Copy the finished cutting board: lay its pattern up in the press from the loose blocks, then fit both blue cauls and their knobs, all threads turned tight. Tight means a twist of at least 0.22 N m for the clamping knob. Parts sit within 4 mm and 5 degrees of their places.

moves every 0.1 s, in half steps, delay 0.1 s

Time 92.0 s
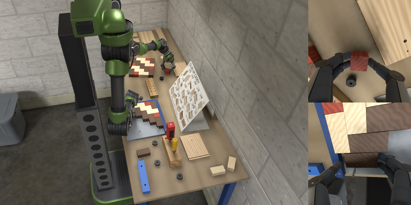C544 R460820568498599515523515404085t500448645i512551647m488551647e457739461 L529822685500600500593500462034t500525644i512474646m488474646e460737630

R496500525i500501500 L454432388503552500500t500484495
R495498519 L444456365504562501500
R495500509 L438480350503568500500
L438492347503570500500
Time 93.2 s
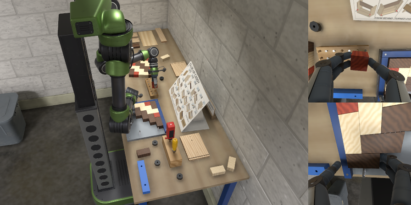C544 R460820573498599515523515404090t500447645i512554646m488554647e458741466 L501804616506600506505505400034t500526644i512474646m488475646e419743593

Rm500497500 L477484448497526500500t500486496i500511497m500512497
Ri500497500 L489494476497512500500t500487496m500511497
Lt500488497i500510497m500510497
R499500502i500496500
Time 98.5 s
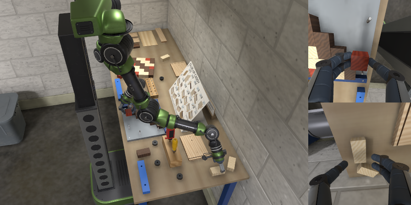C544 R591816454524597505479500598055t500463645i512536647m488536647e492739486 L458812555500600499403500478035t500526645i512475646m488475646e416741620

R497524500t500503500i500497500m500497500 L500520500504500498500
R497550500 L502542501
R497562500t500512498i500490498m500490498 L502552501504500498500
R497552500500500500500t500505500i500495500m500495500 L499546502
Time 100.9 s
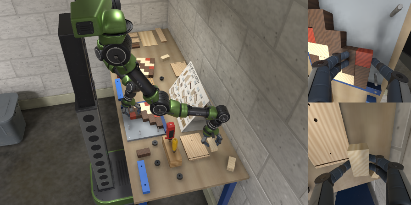C544 R586811489523597496597478509034t500474644i512526647m488526646e507733493 L465820558524597507406525478051t500536646i512468646m488468646e417740624

R437494559536614506500 Lt500495500
R413490561537612514500
R385484564534602525500
R368478566531592528500i500489497m500490498 Lt500495499
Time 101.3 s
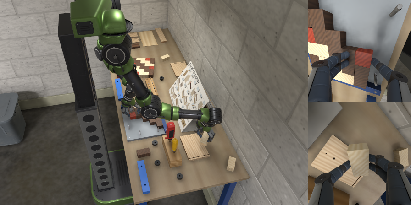C544 R575810500518598502579486441034t500474645i512526647m488526646e495738492 L465820558524597507406525478050t500535646i512468646m488468646e417740624

R367472570525586523500
R373464578519578515500 Lt500494499
R383446585512554507500t500512497
R392424590507528503500i500490497m500491498
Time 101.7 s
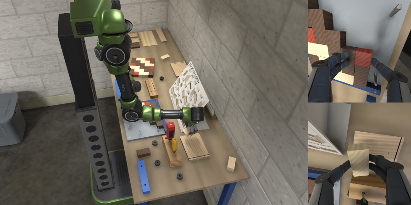C544 R552805513509599509540504409034t500474645i512526647m488526646e471744493 L465820558524597507406525478050t500535646i512468646m488468646e417740624

R400404586t500511497
R408392580 Lt500494499
R412384571
R417376564
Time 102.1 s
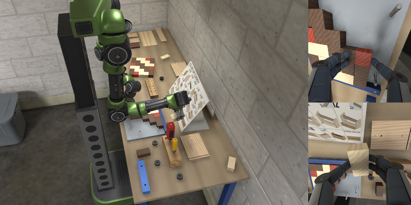C544 R534788528509599510533506406034t500474645i512526646m488526646e452745492 L465820558524597507406525478049t500534646i512468646m488468646e417740624

R421372557
R426372551
R438388542
R451410532 Lt500494499
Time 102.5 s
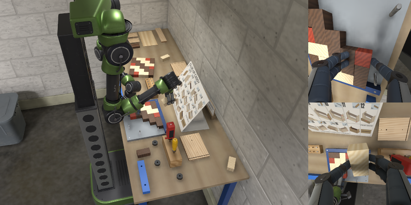C544 R520765538510599510534506406034t500474645i512526646m488526646e446744488 L465820558524597507406525478049t500534646i512468646m488468646e417740624

R472446519
R488476508
hold
hold
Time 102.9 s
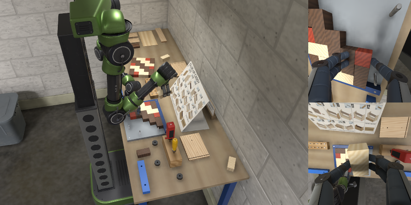C544 R515756542509599510534507406034t500474645i512526646m488526646e448744487 L465820558524597507406525478049t500534646i512468646m488468646e417740624

hold
hold
hold
R502500501
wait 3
L484496495
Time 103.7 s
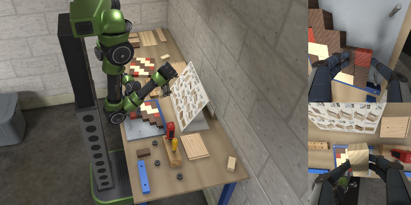C544 R515756542509599510534507406034t500474645i512526646m488526646e449744487 L465820558524597507406525478049t500534646i512468646m488468646e417740624

L471488492
L478468508500504500500t500495499
R500498500 L498454537502508501500t500502500
L523458583502516501500t500504501
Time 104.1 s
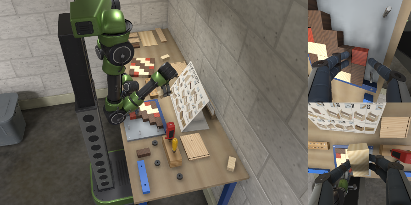C544 R515756542509599510534507406034t500474645i512526646m488526646e449744487 L462817558524597507406525479044t500529645i512468646m488468646e417740626

L540472617503522500500t500505501
L546488637504526498500
L545496642505526497500
L547498643508526493500
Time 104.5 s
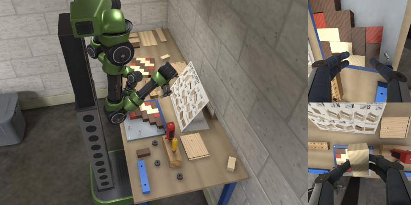C544 R516756542509599510534507406034t500474645i512526646m488526646e449744488 L468812576525597505404525490048t500533646i512468646m488468646e402736624

L548500644509526492500
L549500647514528496500
L551500651516530503500
L552500655517530508500
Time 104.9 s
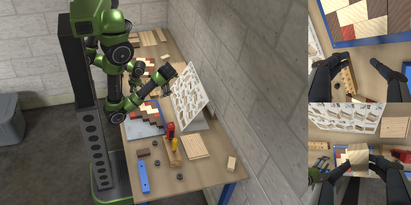C544 R515756542509599510534507406034t500474645i512526646m488526646e449744488 L477811601529596503404528507049t500533646i512468646m488468646e394736603

L554498659514528514500t500502500i500498500m500498500
L554498659512528517500t500504500i500496500m500496500
L555496658512528517500
L554494656512528514500m500498500
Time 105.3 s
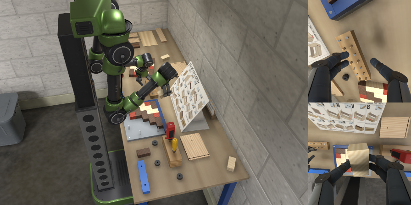C544 R516756542509599510534507406034t500474645i512526646m488526646e449744488 L486811629523597505406521526052t500535646i512467646m488466646e410741591

L552492655512528510500
L552486655512528507500
L552478655512528504500
L552468652512528504500
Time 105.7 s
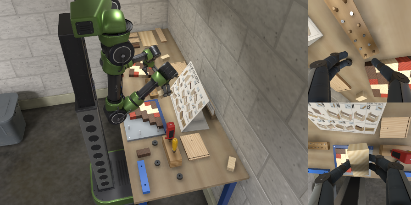C544 R516756542509599510534507406034t500474645i512526646m488526646e449744488 L496810656517598507411513543056t500537646i512464646m488464646e430745598

L552458649510526503500
L551448647510526503500
L550440645512526502500
L550434643510526500500
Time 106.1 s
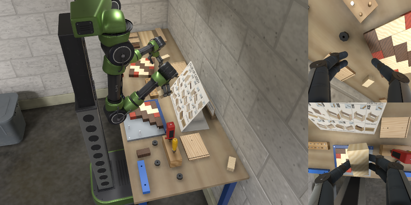C544 R516756542509599510534507406034t500474645i512526646m488526646e449744488 L505804683516598509419508558056t500537646i512464646m488464646e446744611

L548426638510526500500
L547418633510526500500
L544412630510524500500
L543408625508522499500
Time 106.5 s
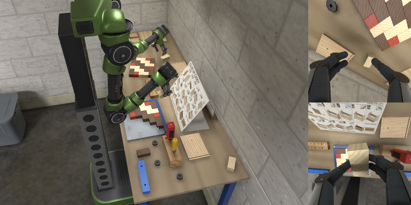C544 R516756542509599510534507406034t500474645i512526646m488526646e449744488 L514792709517598511429504571056t500537646i512464646m488464646e459738626

L540406619508522499500
L534412602508520499500
L526426583507516498500
L517450552504510498500
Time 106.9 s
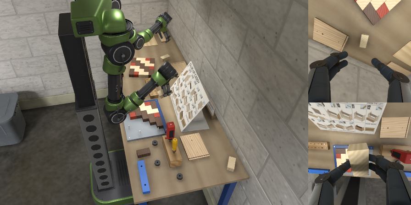C544 R516756542509599510534507406034t500474645i512526646m488526646e449744487 L522776731519597513440501580056t500537646i512464646m488464646e468729642

L508472525
hold
hold
hold
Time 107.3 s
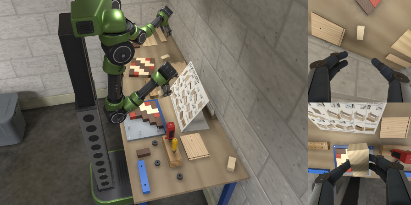C544 R516756542509599510534507406034t500474645i512526646m488526646e448744487 L525770738520597513444500583056t500537646i512464646m488464646e471724647

hold
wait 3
L497496495
hold
hold
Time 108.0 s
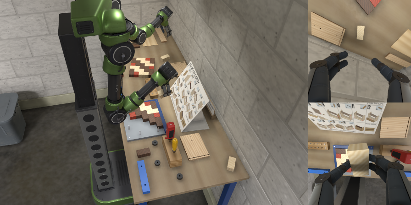C544 R516756542509599510534507406034t500474645i512526646m488526646e448744487 L525770738520597514443500582056t500537646i512464646m488464646e471724647

hold
hold
R500504497 L498502496
R500514497e502514501 L498510496e502512501
R498526496e502528501 L498524496e502528501
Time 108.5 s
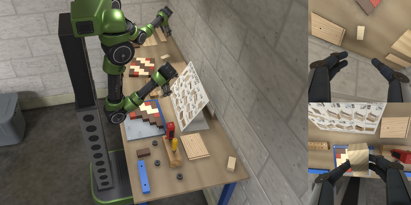C544 R516756542509599510534507406034t500474645i512526646m488526646e448744487 L524770738520597514443500582056t500537646i512464646m488464646e471725647

R497540497e502544501 L497538497e502542501
R497550497e500548500 L498550499e502548501
R498560499e497550497 L498558499e502550501
R498560499e497550497 L500558497e502550501
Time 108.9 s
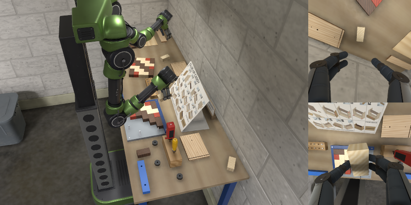C544 R516764542509599510534507406034t500474645i512526646m488526646e448750487 L524778738520597514443500582056t500537646i512464646m488464646e470731647

R498554496e498550499 L498552496e500550500
R498550496e500550500 L498548496e502550501
R498546496e504550501 L497544497e502548501
R497546497e504550501 L498544499e502548501
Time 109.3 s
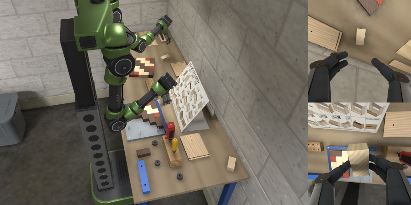C544 R516774542509599510534507406034t500474645i512526646m488526646e447759487 L524788737520597514443500582056t500537646i512464646m488464646e470740647

R498546499e504550501 L498546499e502548501
R498548499e502550501 L500548497e502548501
R500548497e502550501 L500546497e502548501
R498546496e502550501 L498544496e502548501
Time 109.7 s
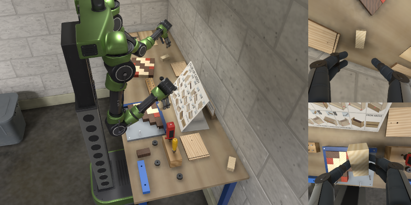C544 R516783542509599510534507406034t500474645i512526646m488526646e448768487 L525797738520597514443500582056t500537646i512464646m488464646e470749647

R498546496e502550501 L497544497e502548501
R497548497e502550501 L497546497e502548501
R498548499e503550500 L498548499e502548501
R498546499e504550501 L498544499e502548501
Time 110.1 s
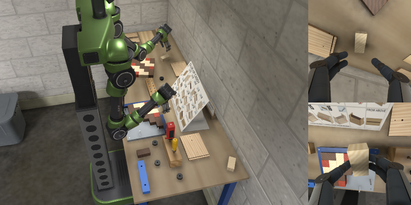C544 R516792542509599510534507406034t500474645i512526646m488526646e448777487 L524805738520597514443500582056t500537646i512464646m488464646e470758647

R500538497e509550505 L500536497e502548501
R500524497e509540505 L500522497e502538501
hold
hold
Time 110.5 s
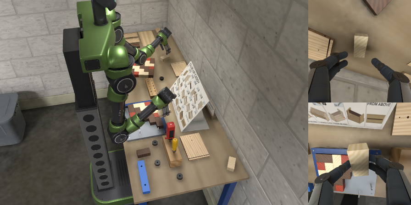C544 R516798542509599510534507406034t500474645i512526646m488526646e448786487 L525812738520597514443500582056t500537646i512464646m488464646e471766647

R497500497
R497502497 L497500497
hold
hold
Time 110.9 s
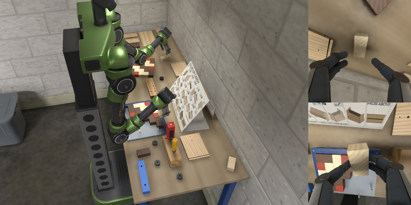C544 R516798542509599510534507406034t500474645i512526646m488526646e449787487 L524812738520597514443500582056t500537646i512464646m488464646e471767647

R500498497 L500496497
R500486497e502488501 L498486496e502486501
R498470499e502470501 L498468496e502470501
R497452497e503456500 L497450497e502454501
R497440497e506452502 L497438497e502448501
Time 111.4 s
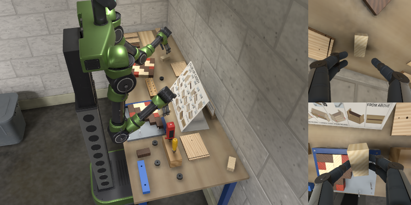C544 R516796542509599510534507406034t500474645i512526646m488526646e449785488 L525810737520597514443500582056t500537646i512464646m488464646e471765647

R498440496e507450503 L498438499e503448503
R500442497e506452502 L498442499e503448503
R500450497e502450501 L500448497e502448501
R498462499e494448498 L500460497e500450500
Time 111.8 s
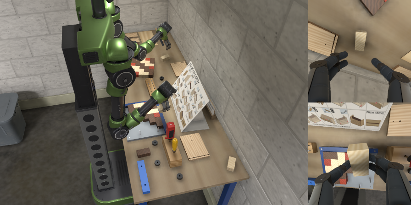C544 R516786542509599510534507406034t500474645i512526646m488526646e449776488 L524799738520597514443500582056t500537646i512464646m488464646e471756647

Re493466497
hold
L497498497
hold
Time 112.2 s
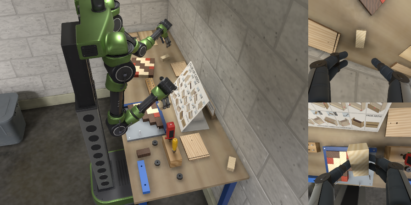C544 R515781542509599510534507406034t500474645i512526646m488526646e448769487 L524795737520597514443500582056t500537646i512464646m488464646e471750647

hold
hold
R490520497499500502500
R478546495497502503500
